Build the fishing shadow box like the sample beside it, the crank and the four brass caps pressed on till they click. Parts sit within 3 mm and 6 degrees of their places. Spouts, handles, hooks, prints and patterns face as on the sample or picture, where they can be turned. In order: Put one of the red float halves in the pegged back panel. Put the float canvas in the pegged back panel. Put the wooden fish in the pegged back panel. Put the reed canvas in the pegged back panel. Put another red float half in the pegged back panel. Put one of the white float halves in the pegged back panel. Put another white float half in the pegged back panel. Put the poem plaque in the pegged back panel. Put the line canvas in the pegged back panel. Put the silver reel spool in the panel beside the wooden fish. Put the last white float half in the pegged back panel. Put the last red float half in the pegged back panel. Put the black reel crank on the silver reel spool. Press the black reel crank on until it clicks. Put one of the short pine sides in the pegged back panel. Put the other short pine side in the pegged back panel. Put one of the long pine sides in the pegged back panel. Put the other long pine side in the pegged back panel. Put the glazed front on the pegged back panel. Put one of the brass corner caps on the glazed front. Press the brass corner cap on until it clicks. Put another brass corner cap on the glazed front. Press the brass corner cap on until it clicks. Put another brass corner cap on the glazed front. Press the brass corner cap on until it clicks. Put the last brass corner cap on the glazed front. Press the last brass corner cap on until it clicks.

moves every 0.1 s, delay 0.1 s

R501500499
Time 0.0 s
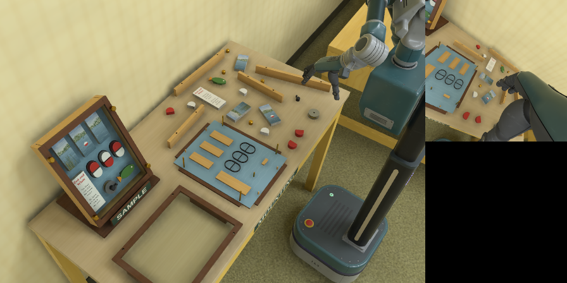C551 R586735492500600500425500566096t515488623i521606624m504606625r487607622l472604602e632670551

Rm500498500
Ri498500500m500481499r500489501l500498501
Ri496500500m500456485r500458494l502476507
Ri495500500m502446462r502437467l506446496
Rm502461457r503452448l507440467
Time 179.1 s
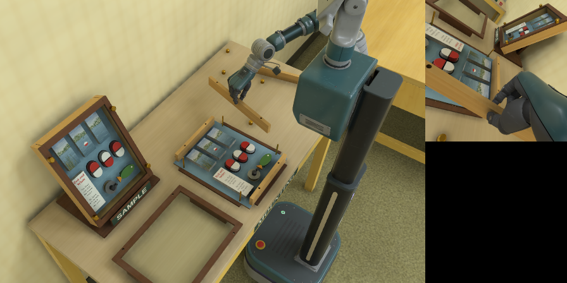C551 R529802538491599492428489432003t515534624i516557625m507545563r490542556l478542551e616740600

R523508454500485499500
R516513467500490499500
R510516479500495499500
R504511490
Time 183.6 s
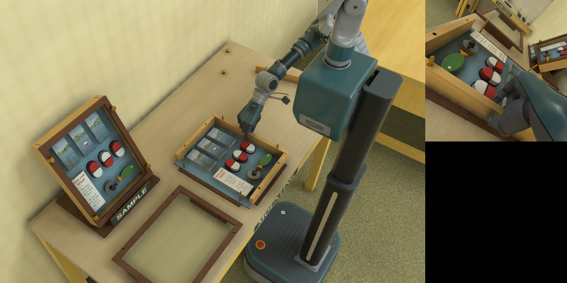C551 R537825521493599490441488420009t515530624i516562626m507545564r490542556l478541551e611753596

R513471518500498500500t500493500m500499506r500499506l500499504
R523477534501497499500m499499503l501499503
R530486548502497499500m499498505r500500503l501500505
R533493553502496498500r500500502
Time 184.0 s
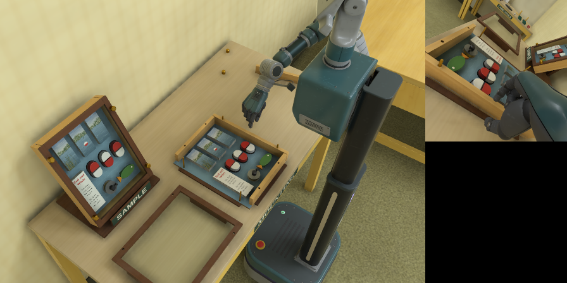C551 R545815533494599491444489418020t515523624i515571626m506544569r490540562l479539556e624741599

R534498555502495498500m500499504r500500502l500500504
R533499555502495498500m500500502r500500502l500500502
R533500555502495499500m500501502r500500502
R534500555502494499500
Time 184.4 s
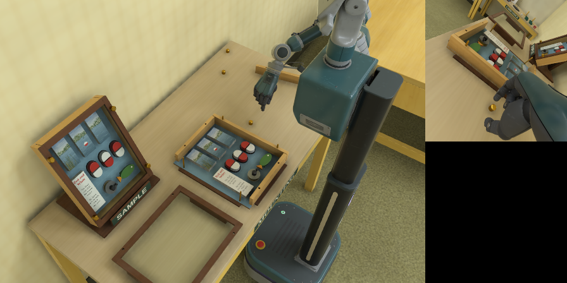C551 R559815556496600493449492415020t515523624i515572626m506543573r490540565l479539559e641732596

R534500556503494498500r500500501
R534500556503494498500
R534500555503495498500
R534500555502495499500
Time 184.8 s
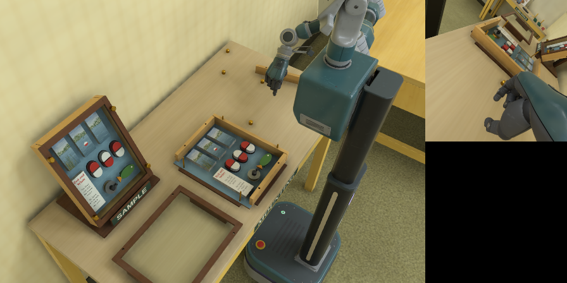C551 R573815579498600496455496411020t515523624i515572626m506544574r490540566l479539560e650727593

R534500555503495499500
R534501555503495499500
R531504551502496499500
R528507545502497499500
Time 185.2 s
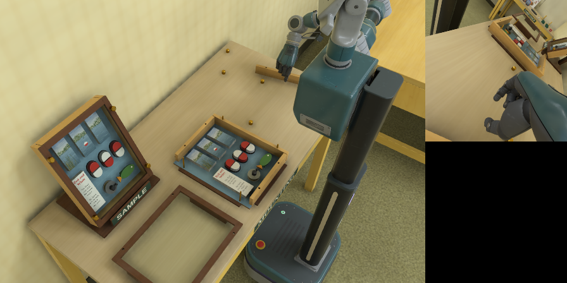C551 R586815601499600498461498408020t515523624i515572626m506544574r490540566l479539560e652725592

R520513531
R512516519501499499500e490504505
R505513507
hold
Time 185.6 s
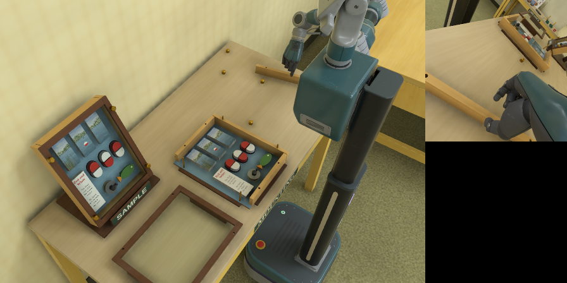C551 R592821611500600499462499407020t515522624i515572626m506544574r490540566l479539560e649727594

hold
hold
hold
R501504499501500500500t500504500i500494500
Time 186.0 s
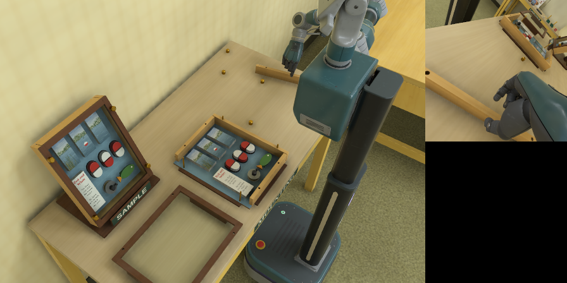C551 R592821611500600499462500407020t515522624i515572626m506544574r490540566l479539560e649727594

R502508498
R502512498t500504500i500493499
R502512498t500504500i500493499
R501511499501501500500i500495500
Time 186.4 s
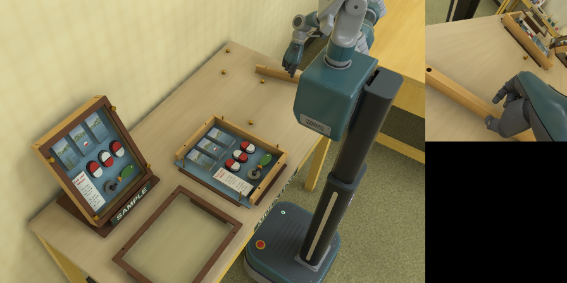C551 R593825611500600500463500407011t515527624i515564625m506544574r490540566l479539560e648728594

R500507499t500504500i500496500
R500504498t500504500i500496500
R500502498t500504500i500495500
Rt500504500i501495500
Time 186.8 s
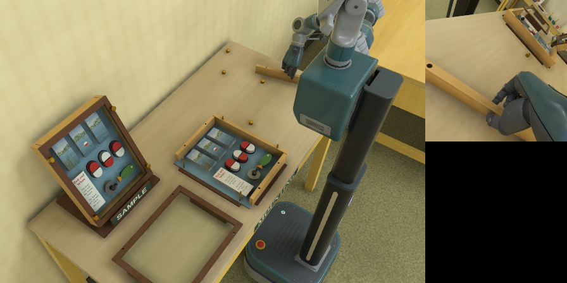C551 R593828611500600501462501408005t515532624i516559626m506544574r490540566l479539560e647729594

Rt500501500i500499500
Rt501505499i501495498m500500499r500500499l500500499
Rt501510497i502490496m500500497r500500497l500500497
Rt501512496i502487495l501500497
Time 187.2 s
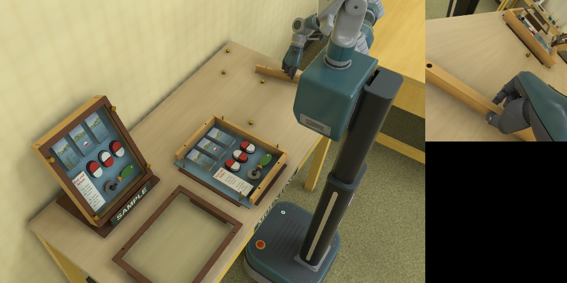C551 R593828611500600501462501408003t515533624i516558625m506544573r490540564l478539558e647729594

Rt501512496m500500497r500500497
Rt501513496m500500497r500500497l501501498
R500494498m500500497l501500498
R500484498m500500497r500500497l500500498
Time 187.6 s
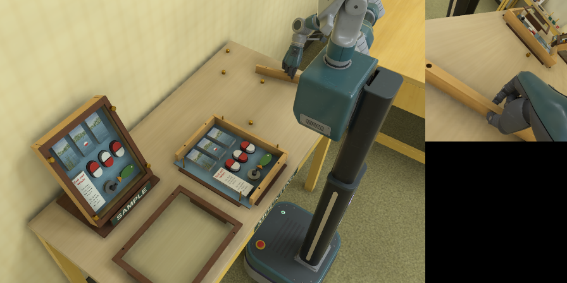C551 R593827611500600501462501408002t515533624i516557625m506544569r490540561l479540555e647729594

R500473499
R501464499m500500497r500501497l500500498
R501460499
R501460499m500500497r500501498l500501498
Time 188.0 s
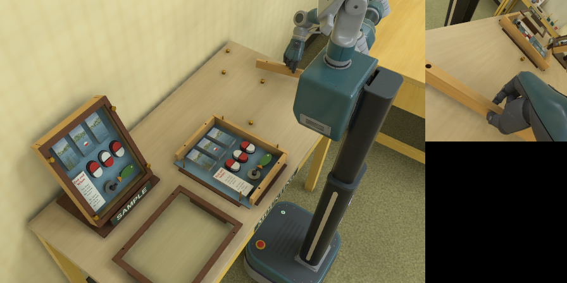C551 R593815611500600501462501408002t515533624i516557625m506544566r490541558l479540553e653724592

R500464499
R500471499m500501498r500501499
R500481499
R500491498r499501499l500501499
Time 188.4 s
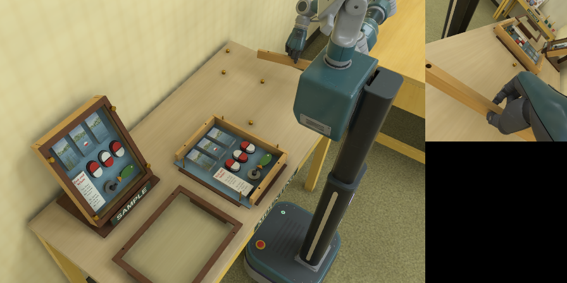C551 R593803611500600501462501408003t515533624i516557625m506545563r490542557l478541552e657721590

hold
hold
R500499499
hold
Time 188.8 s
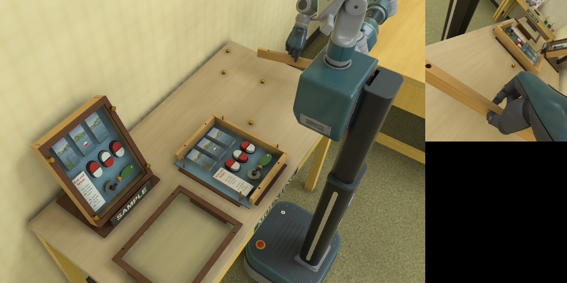C551 R593803611500600501462501408003t515533624i516557625m506545563r490542556l478542551e657721590

B498504500
B495510500
B490519500
B486527500
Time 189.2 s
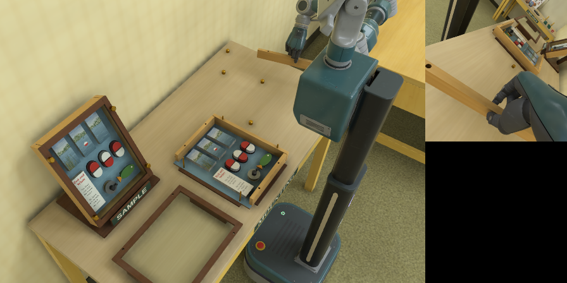C551 R593803607500600500462500408003t515533624i516557625m506545563r490542556l478542551e656721586

B483534500
B480541500
B477547500
B474553500
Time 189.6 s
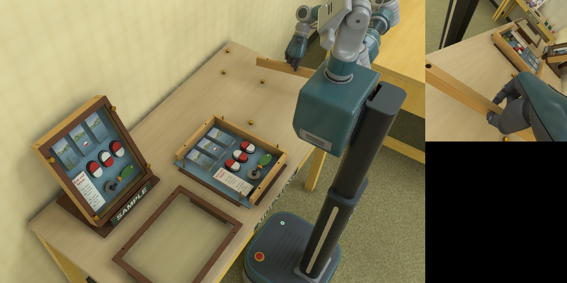C551 R590803590500600501462501408003t515533624i516557625m506545563r490542556l478542551e653721569

B472557500
B470561500
B468565500
B466568500
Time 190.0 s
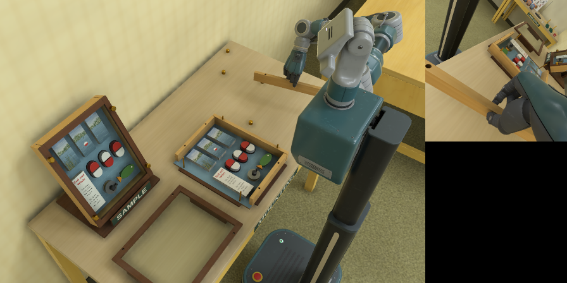C551 R585803563500600501462501408003t515533624i516557625m506545563r490542556l478542551e649721542

B466569500
B466569500
B466569500
B466568500
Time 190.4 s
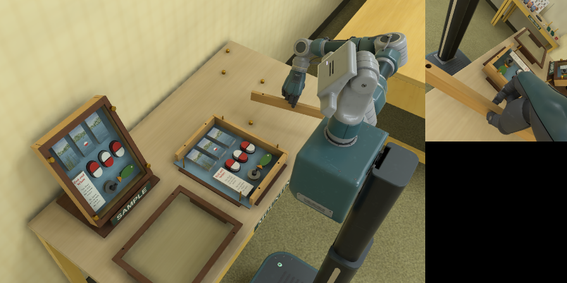C551 R580803533500600501462501408003t515533624i516557625m506545563r490542556l478542551e644721512

B467565500
B469562500
B471558500
B474554500
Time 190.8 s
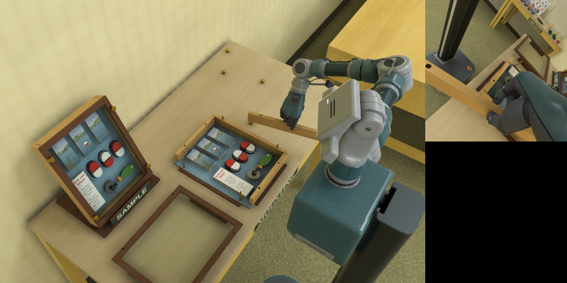C551 R576803505500600501462501408003t515533624i516557625m506545563r490542556l478542551e639721484

B477548500
B479542500
B482535500
B486528500
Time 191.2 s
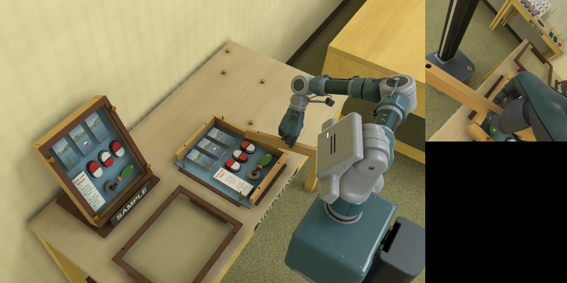C551 R572803485500600501462501408003t515533624i516557625m506545563r490542556l478542551e636721465

B490521500
B494513500
hold
hold
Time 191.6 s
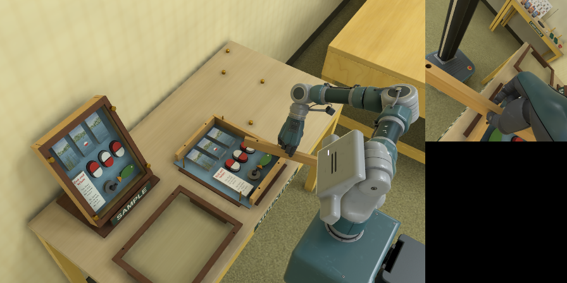C551 R571803479500600501462501408003t515533624i516557625m506545563r490542556l478542551e635721458

hold
hold
hold
hold
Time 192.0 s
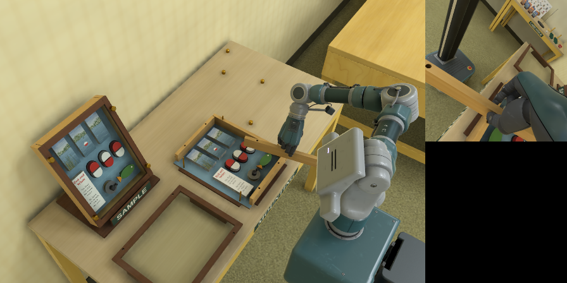C551 R571803479500600501462501408003t515533624i516557625m506545563r490542556l478542551e635721458

hold
hold
R500498499
R497491498
R492484497
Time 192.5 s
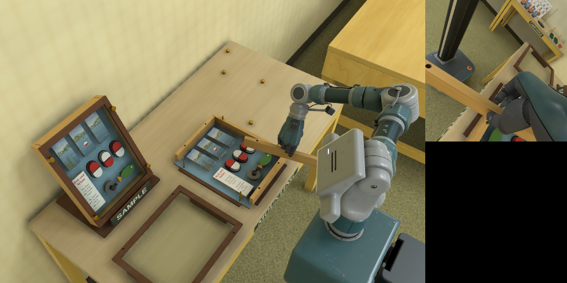C551 R571803479500600501462501408003t515533624i516557625m506545563r490542556l478542551e635721458

R477483494500501500500
R462487491500502500500
R446493489501504500500
R439496488501506500500
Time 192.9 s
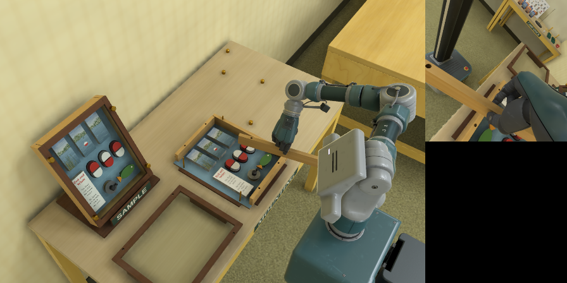C551 R560797477500600501460501408003t515533624i516557625m506545563r490542556l478542551e629723461

R435498486501506500500
R435498486501507500500
R435498486501507500500
R435499487501507500500e453510511
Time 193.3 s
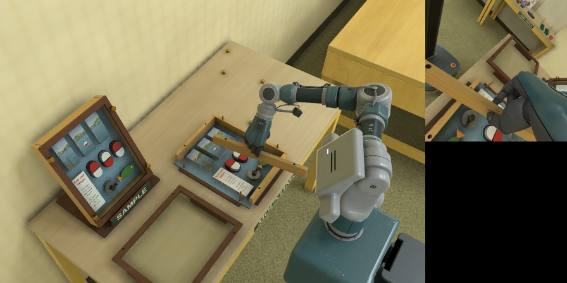C551 R534797473501600502452502412003t515533624i516557625m506545563r490542556l478542551e613729467

R435501486501506500500e449509509
R436504487501506500500e447508506
R444512488500505500500
R455520490500504500500
